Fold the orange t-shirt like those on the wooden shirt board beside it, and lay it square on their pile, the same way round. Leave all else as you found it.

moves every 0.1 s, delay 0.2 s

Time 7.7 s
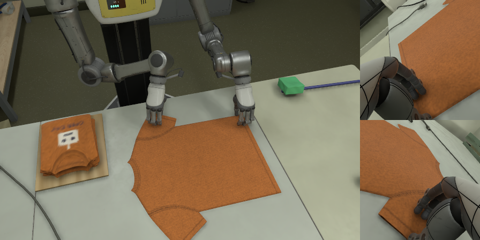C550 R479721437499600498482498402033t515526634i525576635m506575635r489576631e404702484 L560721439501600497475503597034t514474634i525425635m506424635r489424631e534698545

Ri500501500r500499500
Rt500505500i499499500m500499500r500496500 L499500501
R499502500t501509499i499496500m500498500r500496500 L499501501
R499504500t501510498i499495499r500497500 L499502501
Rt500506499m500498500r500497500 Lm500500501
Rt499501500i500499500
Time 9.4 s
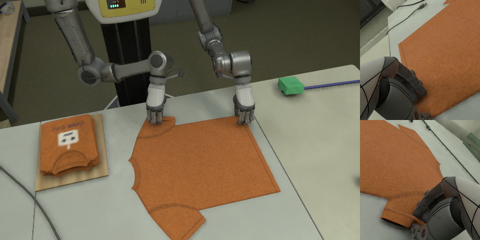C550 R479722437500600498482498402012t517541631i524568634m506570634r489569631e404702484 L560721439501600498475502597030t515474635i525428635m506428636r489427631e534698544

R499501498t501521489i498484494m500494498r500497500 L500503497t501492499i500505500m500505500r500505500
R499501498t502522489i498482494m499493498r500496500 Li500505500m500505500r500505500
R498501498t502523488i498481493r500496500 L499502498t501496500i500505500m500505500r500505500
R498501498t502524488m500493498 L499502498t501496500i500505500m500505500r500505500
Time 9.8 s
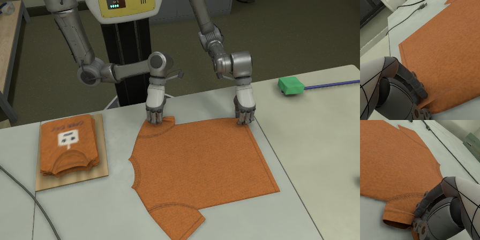C550 R478722436500600498482498402000t519550629i525564633m507562633r489565631e404702484 L561721438501600498475503597016t516467634i525434635m506435635r489434631e535698543

R498502498t502524487i496480492m500493497r500497500 L500502498t501496500i500505500m500505500r500505500
R498502497t502524487m500492497 L500502498t501495500i500505500m500505500r500505500
Rt502525487r500498500 Lt501494500i500505500m500505500r500505500
Rt502525486i497479491 Lt501494500i500505500m500505500r500505500
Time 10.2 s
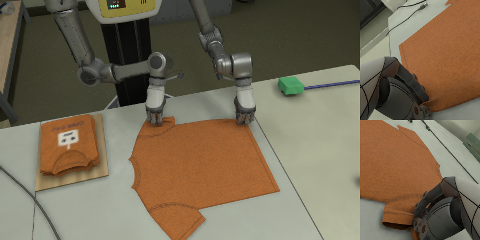C550 R478722435500600497482498402000t519551630i525563634m506560633r489561631e403702484 L561721436501600497475503597004t516462635i525441635m506442635r489441631e535698542

Rt503526486m500492497r500498500 L499503500t501495499i500502500m500501500r500505500
Rt503526485m500491496 Lt502480493i498511496m500507497
Rt503526486i497478491 Lt505464484i495519491m499511494
Rt503526486 Lt506455476i494524488m499514492
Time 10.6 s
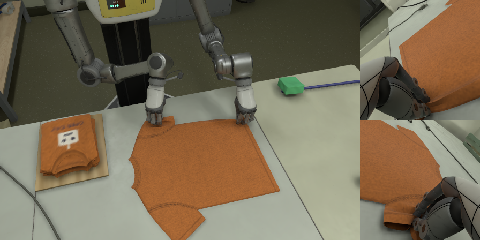C550 R478722435500600497482497402000t519550630i525563635m506559634r489558631e403702483 L561721436501600497475503597001t516462636i525445636m506445636r489447632e535698542

Rt503527485 Lt506456476
Rt503527485i496477490m499490496r500499500 Lt506457477
Rt503527485 Lt506458477m503509495
Rt503527485 Lt506458477
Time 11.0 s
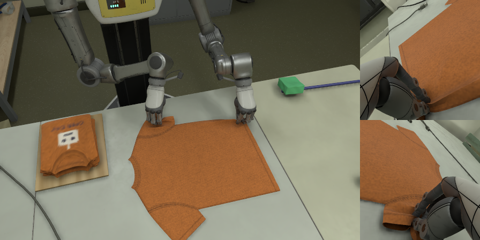C550 R478722435500600497482497402000t519551630i525563635m506559634r489557631e403702483 L561721436501600497475503597000t517458635i525446636m503449634r489450631e535698541

Rt503528484r500499500 Lt506459478m501510495
Rt503528484 Lt506458478
R499503500t503528484m500490495 Lt506458478
Rt503528484 Lt506458477
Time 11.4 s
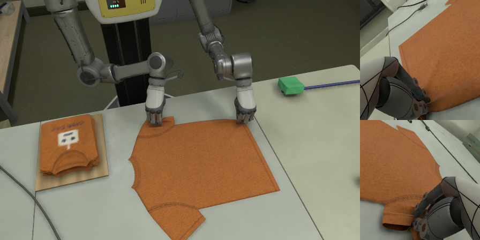C550 R478722435500600497482497402000t519551631i525563635m505558634r489556631e403702483 L561721436501600497475503597000t517458635i525446636m507448634r489449631e535698541

Rt503528484 Lt506458477
Rt503528484 Lt506458477
Rt503528484 Lt506458477
Rt503528484 Lt506458477
Rt503528484 Lt506458477
Rt503528484i496476489 Lt506458477
R499503500t503528484 Lt506458477
Rt503528484 Lt506458477
Rt503528484 Lt506458477
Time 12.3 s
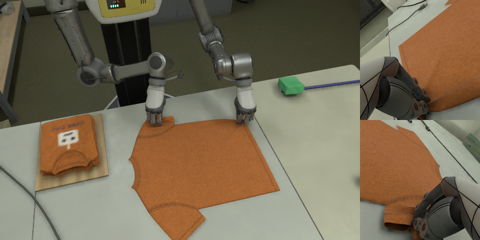C550 R478722435500600497482497402000t519551631i524563635m505558634r489556631e403702483 L561721436501600497475503597000t517458635i525446636m506448634r489449631e535698542

Rt503528484 Lt506458477
Rt503528484 Lt506458477
Rt503528484 Lt506458477
R498501500t503528484 L500501500t506458477
R498498500t503528484 L500499500t506458477
R498496500501499500500t503528484 L499498500501500500500t506458477
R499493500502498500500t503528484 L499497501502500500500t506458477
R499490499502497500500t503528484e500498493 L499495500502500500500t506458477
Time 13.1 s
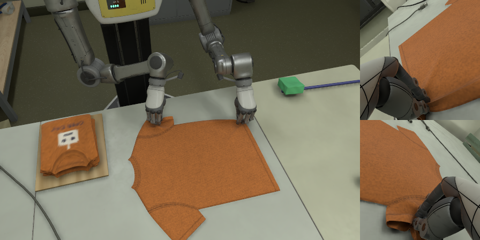C550 R478721435500600498482498402000t519551631i520564636m505557634r489556631e404702483 L561721435501600497475503597000t517458635i525445636m506448634r489449631e535698541

R499488499502497499500t503528484e501498491 L499494500502500501500t506458477
R499486497503496499500t503528484 L499493500503500501500t506458477
R500484495504495499500t503528484 L500493499504500501500t506458477
R501482493505494500500t503528484 L500491497505500501500t506458477
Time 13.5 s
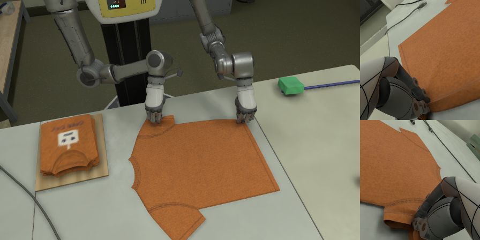C550 R478718434500600500486500401000t519551631i520564636m505557634r489556631e404701481 L561720435500600500475500597000t517458635i525445636m506448634r489449631e536698540

R501480491505494500500t503528484 L500491497505500501500t506458477
R502479487505493500500t503528484 L500490496505500501500t506458477
R503479484506493499500t503528484 L500490495506500501500t506458477
R503481482506493499500t503528484 L500490494506500501500t506458477
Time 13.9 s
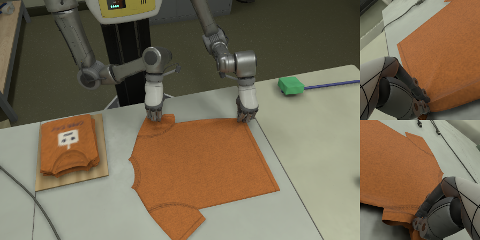C550 R479711432500600507493507400000t519551631i520564636m505557634r489556631e406700477 L561717435498600506475493597000t517458635i525445636m506448634r489449631e539696535

R503482480506493500500t503528484e516491487 L501491494506500501500t506458477
R504484478505493500500t503528484e520491490 L501492493506500501500t506458477
R505485477505493500500t503528484e520490489 L501492492506500501500t506458477
R505488475505493500500t503528484 L501493491505500501500t506459477
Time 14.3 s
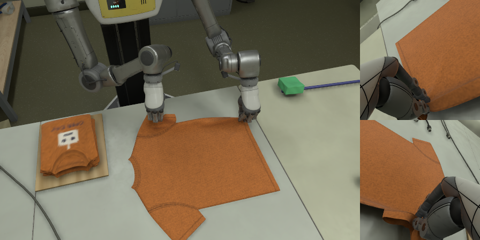C550 R480703424499599516504516401000t519551631i519564636m505557634r489556631e412696470 L562713433496599514475485596000t517458635i525445636m506448634r489449631e543694528

R506490473505493500500t503528484 L501493491505500502500t506459477
R506492472505493500500t503528484e503484467 L501495491506500502500t506459477
R506494472505493501500t503528484e497481461 L502495490506500501500t506459477
R505497472505493501500t503528483e493480460 L501497490506500501500t506459477
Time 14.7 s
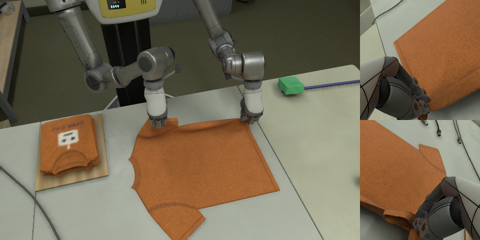C550 R483699414497597523513524404000t519551631i519564636m505557634r489556631e418692464 L563711429494597522476477594000t517458635i525445636m506448634r489449631e545691520

R505499472505493500500t503528483e493479463 L501497490505500501500t506459477
R505501472506493500500t503528484e493478465 L502499491505500501500t506459477
R506503473505493501500t503528484e494476466 L502499491506500501500t506459477
R505507474505493501500t503528483e494476468 L501501491506500501500t506459477
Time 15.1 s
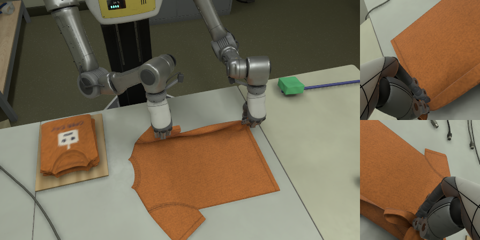C550 R486697403492595531523532408000t519551631i519564636m505557634r489556631e417684448 L564710425492595531477468592000t517458635i525445636m506448634r489449631e547687512

R505509475505493501500t503528483e494476471 L501502491505500501500t506459477
R504511476505493501500t503528483e496476473 L501503491505500501500t506459477
R504513478505493501500t503528483e498475476 L501503491505500501500t506459477
R503515480505493501500t503528484e500475479 L501505492506500501500t506459477
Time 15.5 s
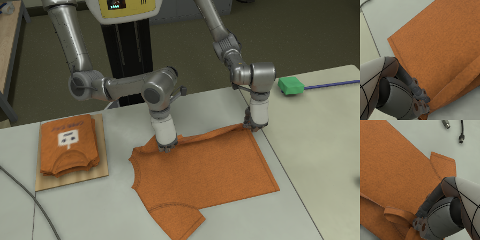C550 R489700392486592537531540414000t519551631i519564636m505557634r489556631e415674435 L565711422490592538477460589000t517458635i525445636m506448634r489449631e548684505

R503516482505493501500t503528484e503476481 L501505493506500501500t506459478
R503517486504493502500t503528483e506477484 L500506495505500501500t506459478
R502518488504494502500t503528483e508478487 L500506496504500501500t506459478
R501517491503495502500t503528483e510482492 L500505497504500501500t506459478
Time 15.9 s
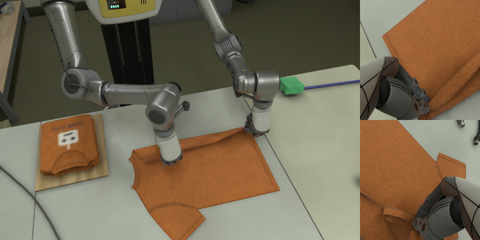C550 R491706384479588543539548421000t519551631i519564636m505557634r489556631e416664426 L566713418488588546478452585000t517457635i525445636m506448635r489449631e549680499

R500516494503495501500t503528483e513489498 L500505497504500500500t506459478
R500513497503495501500t503528484 L499505498504500500500t506459478
R499511498502496501500t503528484 L499504499503500500500t506459478
R499509499501497501500t503528483 L499502500502500500500t506459478
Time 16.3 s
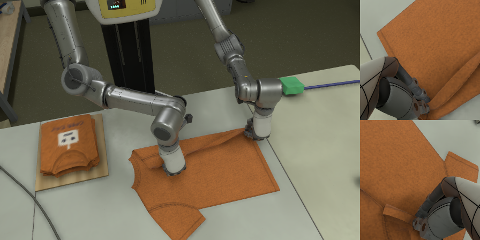C550 R492713380472584546544554428000t519551631i519564636m505557634r489556631e420657423 L566716417487585552479447582000t517457635i525445636m506448635r489449631e549677495

R499507500501498501500t503528483 L499502500502500500500t506459478
R499504500t503528483 Lt506459478
R499502501500499500500t503528483 L499500500t506459478
Rt503528484 L499499501500500500500t506459478
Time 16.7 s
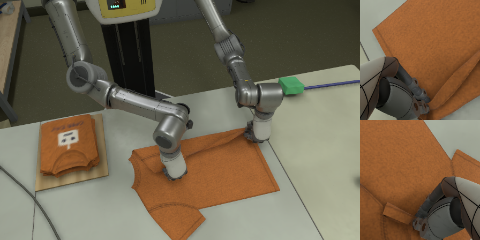C550 R492717379468582547546557432000t519551631i519564636m505557634r489556631e424655424 L566717416486582555479443580000t517457635i525445636m506448635r489449631e548676493

Rt503528484 L499499501t506459478
Rt503528483 Lt506459478
Rt503528483 Lt506459478
Rt503528484 Lt506459478
Rt501519489i503480492m501496497r500504500 Lt504468484i496517492m500505496r500495501
R499499500499500499500t498497499i504494497m501509500r500509500 L499498500498500500500t500493495i499497499m500489500r500483501
R499499500497500498500t495476503i504510499m501515501r500521501 L499498500496500499500t497515499i501481500m500481501r500477501
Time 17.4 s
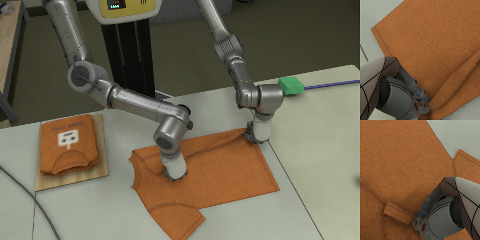C550 R492718379468582547546557432000t519551631i519564636m505557634r489556631e424655424 L566718416486582555479443579000t517457635i525445636m506448635r489449631e548676492

R499498500495500497500t495471504i502515500m501517502r500515500 L500497500495500498500t496522500i502479499m500477501r500478500
R499497500494500496500t496475503i502516501m500514501r500510499 L499497499494500498500t496523501i501481499m500482501r500489499
R499497499494500495500t498490501i501507501r500506499 L499497498493500498500t498510500i500492499m500491500r500495499
R500498499494500495500t500498500i500501500m500503500r500504500 L499498499492500498500t500502500i500499500m500498500
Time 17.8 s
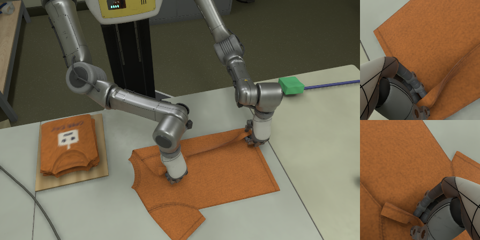C550 R493718378470585544548553430024t515531633i524573635m506572635r489574632e422657424 L566718416487585552479447582023t515469634i525428636m507429635r489426633e548677494

R499498499494500496500 L500497499492500498500
R499498499493500496500t500501500 L499497499492500499500
R499498499494500495500t500501500 L499497499492500499500t500499500
R499498499494500495500 L499497499493500498500
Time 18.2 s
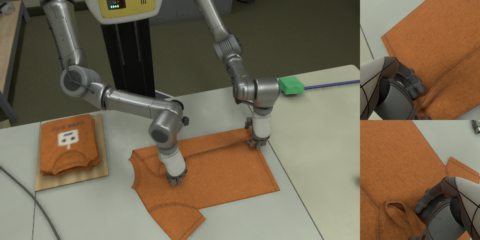C550 R493717377475590536551544426041t514522634i525579635m506579635r489579631e417660424 L567717415490590542477456587041t514478634i525421635m507421635r489421632e548680498

R500497499494500496500 L500497499493500498500
R500498500496500497500 L499498500495500499500
R500499500497500498500 L499498500497500499500
R499499500
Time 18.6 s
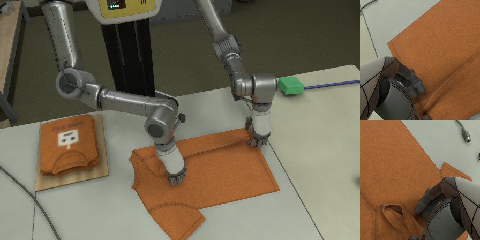C550 R494717376481594528553534422040t514523634i525579635m506579635r489579631e412664425 L567717414492594533476466591040t514477634i525421635m507421635r489421632e548683503

L499500500499500500500
hold
L499499501
hold
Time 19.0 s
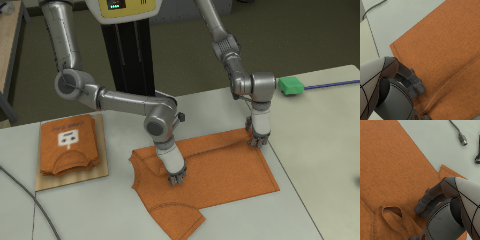C550 R494717376482595525554531421040t514523634i525579635m506579635r489579631e411664425 L567717413492595530476469592040t514477634i525421635m507421635r489421632e547683504

R498499502499500499500 L499498502499500499500
R497498503497500498500 L499498503497500499500
R496497506494501496500 L499498504493500498500
R495495508491502494500 L499498506489500497500
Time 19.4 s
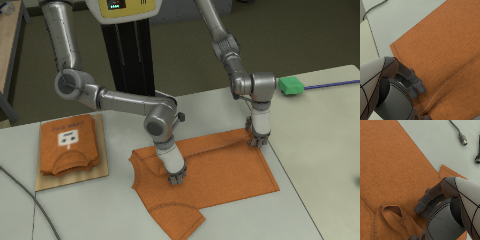C550 R494717376482595525554531421040t514523634i525579635m506579635r489579631e410665425 L567717413492595530476469592040t514477634i525421635m507421635r489421632e547684504

R494496509488503493500 L498499507486500497500
R494497510487504492500 L498499507485500497500
R494498509487504492500 L499499507485500496500
R495499508487503491500 L499499506485500496500
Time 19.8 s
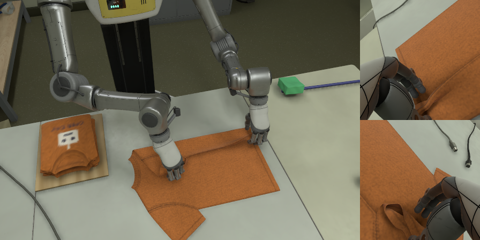C550 R493716378489598516554519418040t514523634i525579635m506579635r489579631e403671428 L567716414495598519475481595040t514477634i525421635m507421635r489421632e546688513

R495500507487503492500e482516514 L499500505485500496500
R495502506487503493500 L499501504486500497500
R496505505488503494500 L499503502487500497500
R497508504490503494500 L499505501488500497500
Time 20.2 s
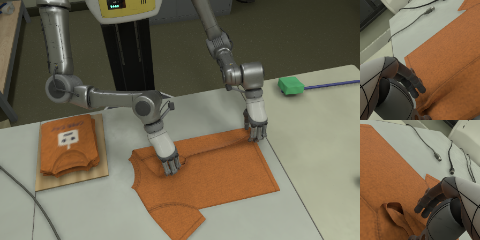C550 R491715380503600495550495413040t514523634i525579635m506579635r489579631e394678435 L567716416502600495475506597040t514477634i525421635m507421635r489421632e541693524

R498509503492502495500 L499505501491500498500
R499506502495501497500 L499503501494500499500
R500502500497500499500 L499502499
R500501498 L500501497
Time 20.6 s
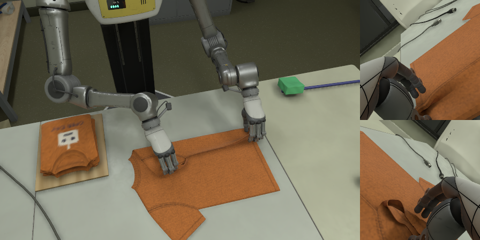C550 R490717381509598482546480413040t514523634i525579635m506579635r489579631e390684441 L567718416505598480476521595040t514477634i525421635m507421635r489421632e537697532

R501500494 L501499495
R502499490 L502499492
R503498487 L502499488
R504499484 L503499486
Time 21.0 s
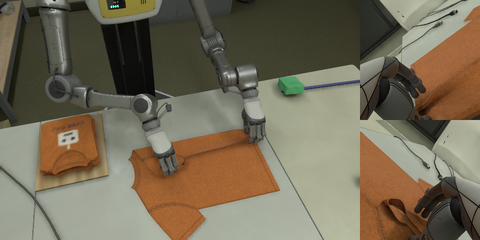C550 R491719380511597479545476414040t514523634i525579635m506579635r489579631e390684442 L567719415506597477476524594040t514477634i525421635m507421635r489421632e536697531

R504499482 L503498485
R504499481 L503498484
R505498482e509490489 L502499484
R505498482 L502498484
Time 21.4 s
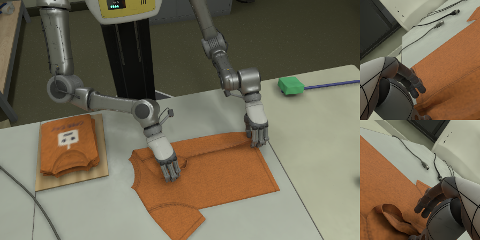C550 R493719373511597479545476414040t514523634i525579635m506579635r489579631e394682439 L569719409506597477476524594040t514477634i525421635m507421635r489421632e537696526

R504499482 L502497485
R504499482 L502496485
R505496483 L502494485
R505494483 L502492485
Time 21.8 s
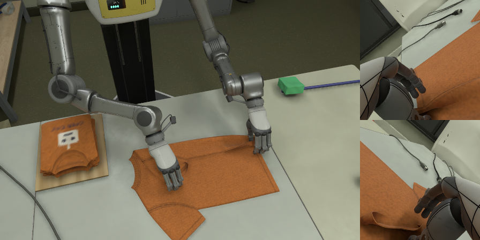C550 R495719365511597479545476414040t514523634i525579635m506579635r489579631e397678435 L570719402505597477476524594040t514477634i525421635m507421635r489421632e538694520

R504492483 L501491485
R503491483 L501491486
R503490484 L501490486
R504489484 L502489487
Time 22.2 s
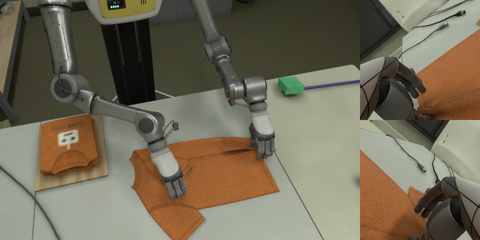C550 R497717358511597479545476414040t514523634i525579635m506579635r489579631e402675432 L571716395505597477476524594040t514477634i525421635m507421635r489421632e539692513

R504488485 L502489487
R503487486 L502489488
R503487489 L501489490
R502489491e506488492 L500490492
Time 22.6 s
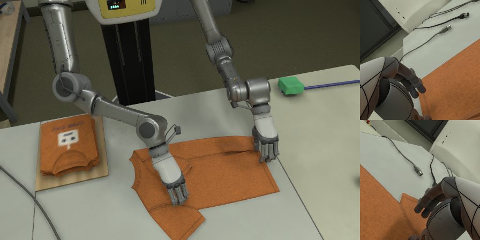C550 R499714351511597479545476414040t514523634i525579635m506579635r489579631e406670429 L573713390506597477476524594040t514477634i525421635m507421635r489421632e541689507

R501491494 L500492494
R499494496 L500495497
R499497499 L500497499
hold
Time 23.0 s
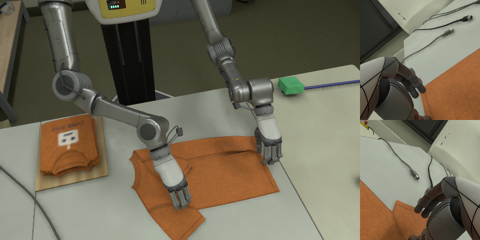C550 R501709347511597479545476414040t514523634i525579635m506579635r489579631e408666426 L573709386506597477476524594040t514477634i525421635m507421635r489421632e542686503

hold
L498498503
L497498507
L496499512
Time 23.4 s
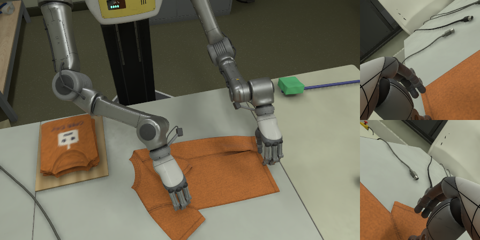C550 R501709346511597479545476414040t514523634i525579635m506579635r489579631e408666425 L574709385506597477476524594040t514477634i525421635m507421635r489421632e542686503

R499498501 L495500517
L495501522
L494501524
L494501524
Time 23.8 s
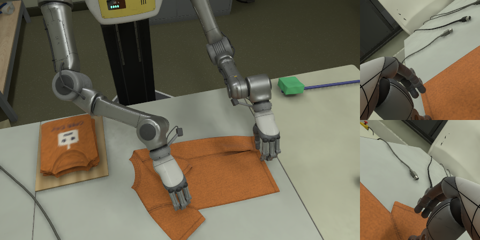C550 R501709346511597479545476414040t514523634i525579635m506579635r489579631e408666426 L572709390506597476476524594040t514477634i525421635m507421635r489421632e541688507

L495502523
L496504521
L497506518
L498510516
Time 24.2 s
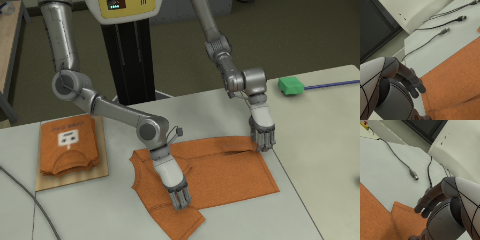C550 R501709346511597479545476414040t514523634i525579635m506579635r489579631e408666425 L570710400506597476476525594040t514477634i525421635m507421635r489421632e540692516

L498514515
L498516511
L499514506
L499510503
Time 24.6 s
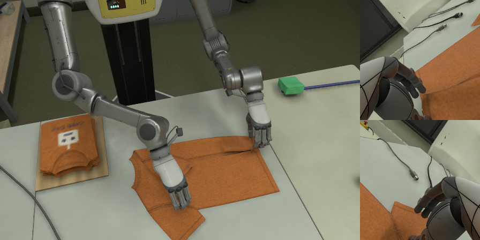C550 R501709346511597479545476414040t514523634i525579635m506579635r489579631e408666425 L569715406506597476476524594040t514477634i525421635m507421635r489421632e539694523

L499506502
L498502502
L498500503
L498499506
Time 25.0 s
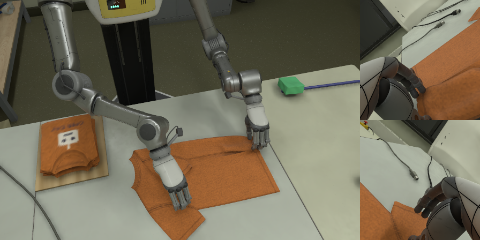C550 R501709346511597479545476414040t514523634i525579635m506579635r489579631e408666425 L569719407506597476476524594039t514477634i525421635m507421635r489421632e537696525

L498499508t500501501
L497499510
L496499510
L496500511
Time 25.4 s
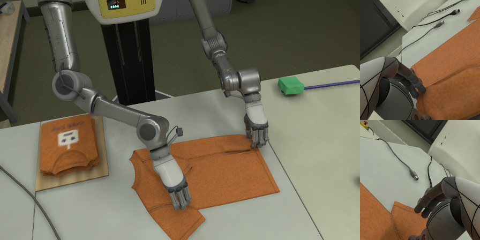C550 R501709346511597479545476414040t514523634i525579635m506579635r489579631e408666425 L569719410506597476476524594039t514477634i525421635m507421635r489421632e537696527

L496499510
L496500510t500502500
L496500510
L497500510
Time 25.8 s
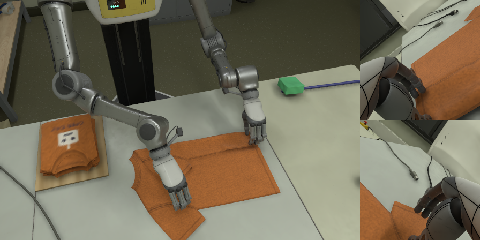C550 R501709346511597479545476414040t514523634i525579635m506579635r489579631e408666425 L567719414506597476476524594039t514476634i525421635m507421635r489421632e536697531

L497499509
L497499507t500503500
L498500505
hold
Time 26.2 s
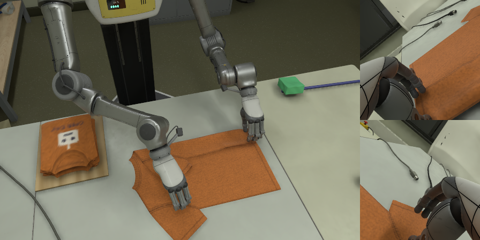C550 R501709346511597479545476414040t514523634i525579635m506579635r489579631e408666425 L566719417506597476476524594039t514476634i525421635m507421635r489421632e535698534

L499499501
Lt499503500
hold
Rt500502500i500499500m500498500r500498500 Lt500500501i500502500m500501500r500503500
Rt501505500i500496500m500495500r500495500 L499496501t501496500i500505500m500505500r500506500
R500499500501499500500i500496500 L499493500t501496500i500505500
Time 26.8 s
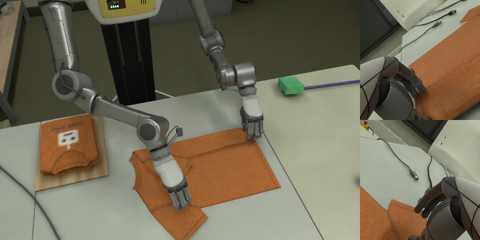C550 R501709346511597479545476414040t514523634i525579635m506579635r489579631e408666425 L566719418506597477476524594040t514477634i525421635m507421635r489421632e535698535

R500500500501498500500t501504500i500496500m500495500r500496500 L500487500t501495500i500505500m500505500r500504500
R500500500502497501500i500499500m500499500 L500483499t500499500i500501500m500500501
R500500499502495502500t501514497i499493499m500496499r500498500 L501481495502500500500t500492499i499505499m500502500r500505500
R501499499503494502500t500501500i500498500m500499500 L502481489504499500500t500499500i500501500r500500499
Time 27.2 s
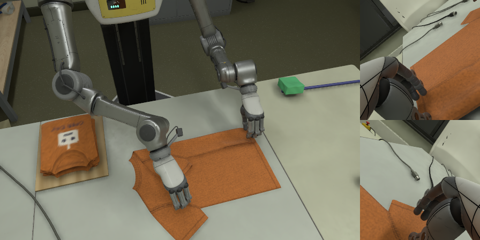C550 R501709346511597480546477414030t515527634i525574635m506574635r489574631e408665425 L566717418506597477476524594030t515473634i525427635m507427635r489427632e536698535

R500500499503494502500t500506499i500496500m500497500 L504483481505499501500t500497499i500502499r500501500
R500500498503494502500t499494502i500501501m500501501 L506485475505499501500t500502500i500498500r500498500
R500500498503494502500t499496501 L507489473505499501500
R501500499504494502500m500501500 L506493474505499501500t500501501
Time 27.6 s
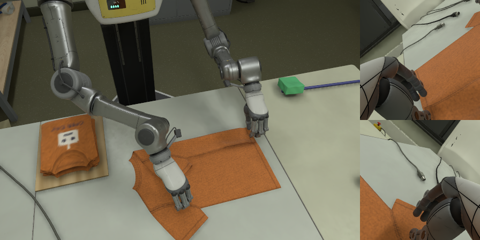C550 R502709346509598484554482418020t516534633i525570635m506570635r489572631e409662423 L568709412505598482475519595024t515469633i525430635m507428635r489429631e540695527

R501500499504494502500 L505496474504499501500
R501500499503494502500 L505498475504500501500
R500500499503494502500 L505500475504500501500
R501500499503494503500 L505500474503500500500
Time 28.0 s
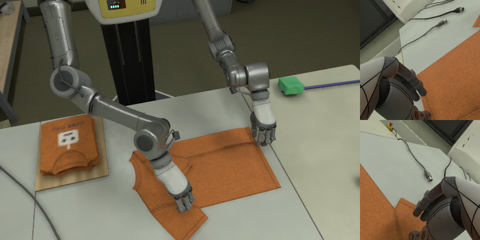C550 R503710345507599490561487422025t515530634i524571636m506572635r489572631e410658421 L571707403503599488473512596026t515470634i525428635m507428635r489428631e544689513

R501500500503494503500 L504502474503500500500
R501499500503494502500 L504504475503500500500
R500500500503495501500 L503505478502500501500
R500499500502496501500 L502504482502500500500
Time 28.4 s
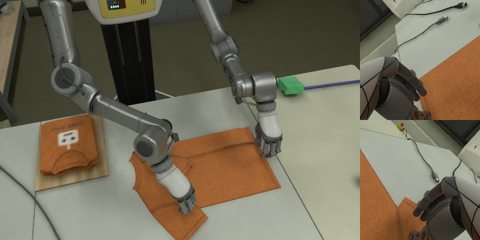C550 R503711345504600495569494428025t515529634i524571636m506571635r489572631e413654419 L573709391502600495473506596026t515470634i525428635m507428635r489428631e546683501

R500498500502498501500 L502503488501500500500
R499498501501499501500 L501502493
L500500497
R499499502
